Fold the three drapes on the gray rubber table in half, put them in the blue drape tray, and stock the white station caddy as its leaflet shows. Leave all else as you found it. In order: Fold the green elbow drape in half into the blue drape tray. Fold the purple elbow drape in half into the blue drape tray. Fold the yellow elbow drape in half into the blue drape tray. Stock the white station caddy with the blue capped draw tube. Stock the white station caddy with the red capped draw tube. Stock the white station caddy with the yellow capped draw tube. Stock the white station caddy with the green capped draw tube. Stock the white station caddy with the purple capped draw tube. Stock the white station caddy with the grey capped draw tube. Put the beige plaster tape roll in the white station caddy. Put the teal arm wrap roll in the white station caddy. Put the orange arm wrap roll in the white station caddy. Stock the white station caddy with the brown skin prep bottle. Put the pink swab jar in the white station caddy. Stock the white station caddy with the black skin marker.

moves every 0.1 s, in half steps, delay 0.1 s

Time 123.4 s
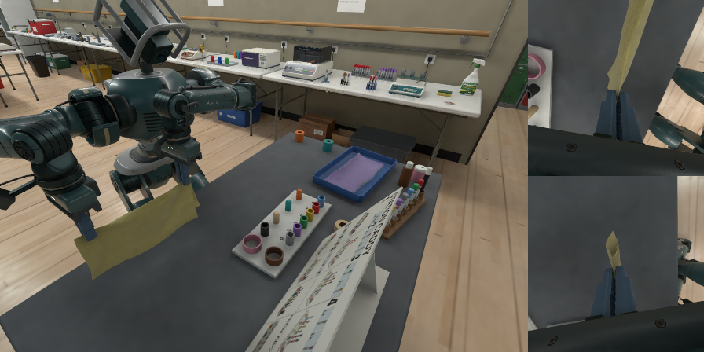C533 R410605349500600500417500556002e340561371 L446605400500600500418500557003e484563463

B498520500
B498523500
B498526500
B498528500
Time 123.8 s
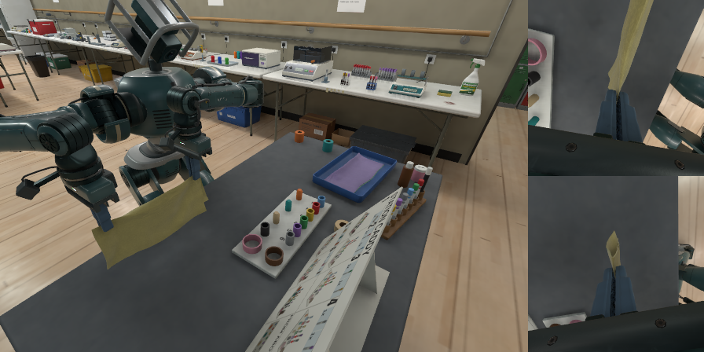C533 R416605356500600500417500556002e345561378 L452605408500600500418500557003e489563470

B498530500
B497532499
B497534499
B497536500
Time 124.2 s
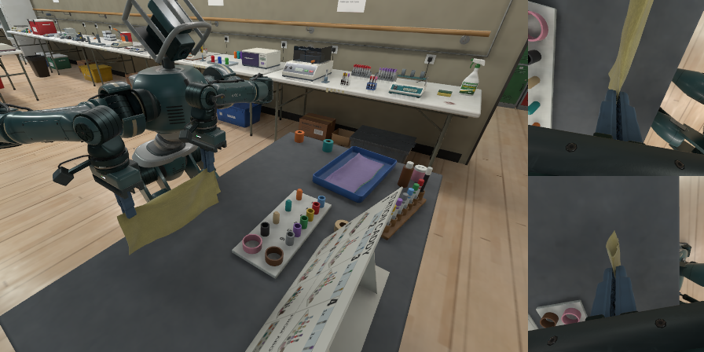C533 R424605367500600500417500556002e353561389 L461605418500600500418500557003e498563481

B497537500
B497537500
B497538500
B497538500
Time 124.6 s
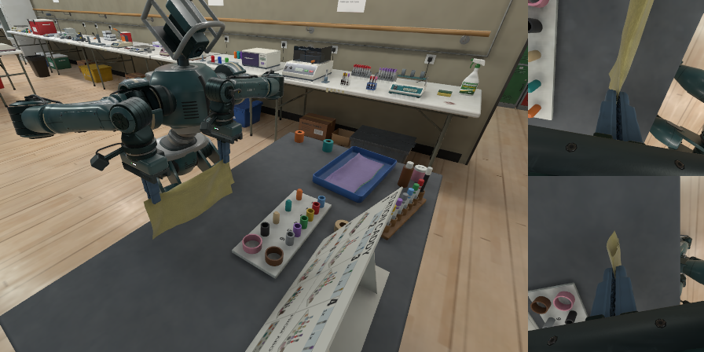C533 R433605378500600500417500556002e363561402 L469605430500600500418500557003e508563494

B497538500
B497537500
B497537499
B497536499
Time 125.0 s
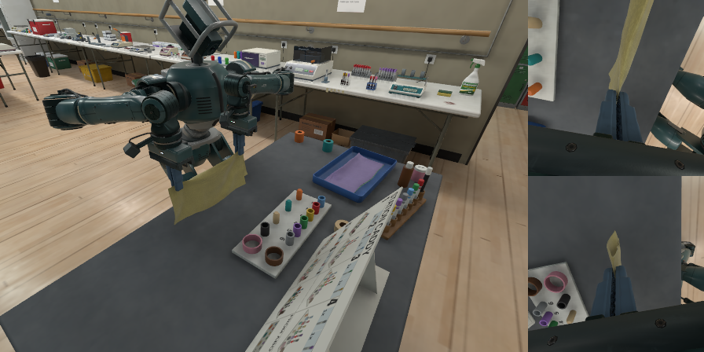C533 R444605393500600500417500556002e373561415 L481605445500600500418500557003e518563507

B498534500
B498532500
B498530500
B497528500
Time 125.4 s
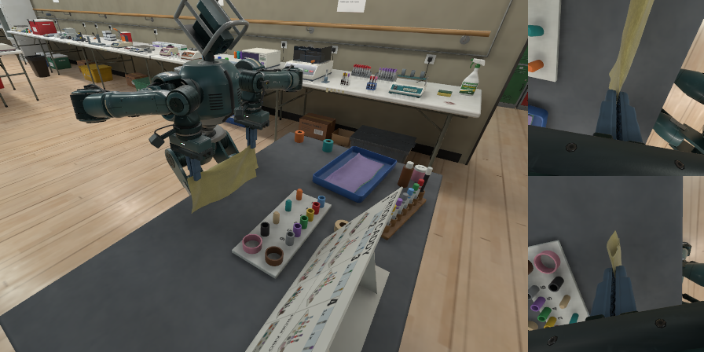C533 R454605405500600500418500557002e383561428 L490605457500600500418500557003e527563519

B498525500
B498522500
B498520500
B499517500
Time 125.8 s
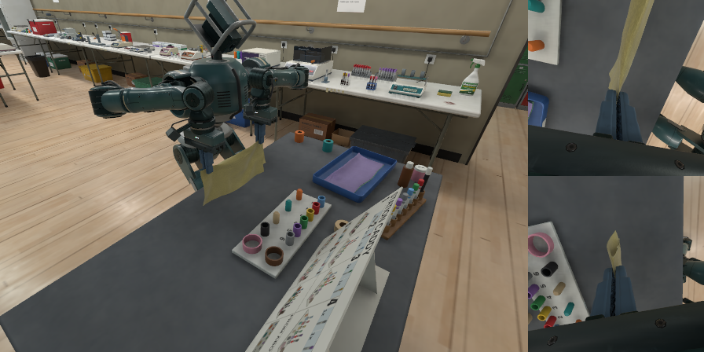C533 R460605414500600500417500557002e390561437 L497605465500600500418500557003e534563528

B499513500
B499510500
B499507500
hold
